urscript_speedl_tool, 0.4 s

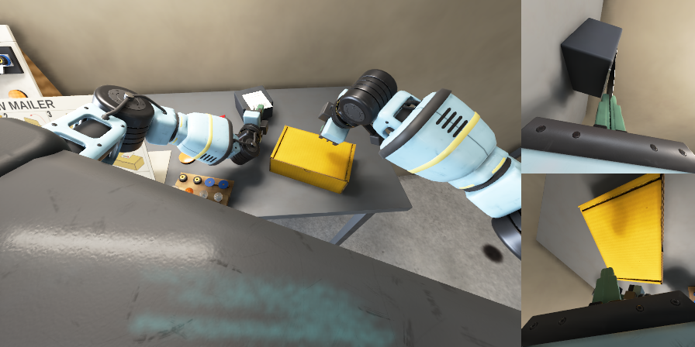R 177 419 425, -5 86 51, -43 44 -79, 0. L 0 498 605, 23 8 97, -4 -100 9, 0. Base. Head 21 56. Camera 584, 0 83 56, 100 0 0

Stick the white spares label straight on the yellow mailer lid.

speedl(in_tool([0.000, 0.000, 0.000, 0.00, 0.00, 0.00]), a=5) # right
rq_move(255) # right
speedl(in_tool([-0.111, 0.093, -0.117, 0.01, -0.31, 0.02]), a=5) # left
rq_move(255) # left
set_base([0.000, 0.000, 0.000])
set_head([0.00, 0.00])
